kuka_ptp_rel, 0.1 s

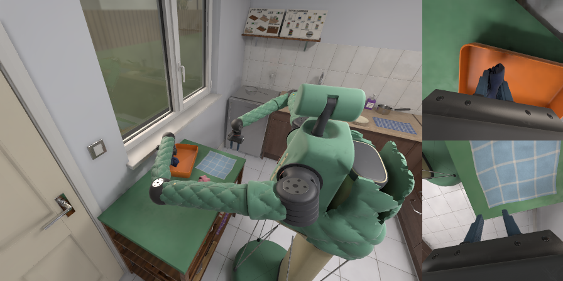R joints 81 82 -102 136 73 -76 -31, 491 -399 936, 0 0 -100, 100 -6 0, 42. L joints 74 12 -87 72 75 -85 78, 869 -102 880, 0 0 -100, 30 -96 0, 18. Torso joints 752. Base. Camera 178 721 1824, 34 -74 -58, -90 -43 2

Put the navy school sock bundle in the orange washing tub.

R: PTP_REL {A1 0.06, A2 0.04, A3 0.05, A4 0.05, A5 0.07, A6 -0.07, A7 -0.01}
L: PTP_REL {A1 -0.28, A2 -0.24, A3 -0.77, A4 -0.69, A5 0.02, A6 0.98, A7 -0.20}
L: GRIP(13.7)
SET_torso({t1 -0.8})
